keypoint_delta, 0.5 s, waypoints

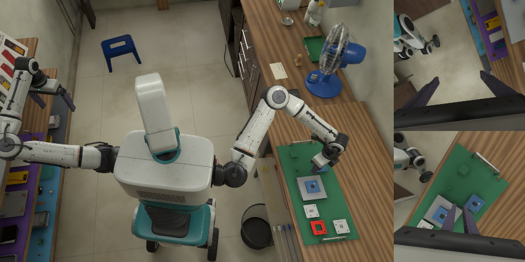R 503 1246 518, 0 100 0, 84 0 55, 21. L -636 1041 739, 0 100 0, -99 0 14, 128. Base. Camera 2139, -2 86 50, 100 3 0

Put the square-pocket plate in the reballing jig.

R538500629530500486469500513 L500500500 B500500500
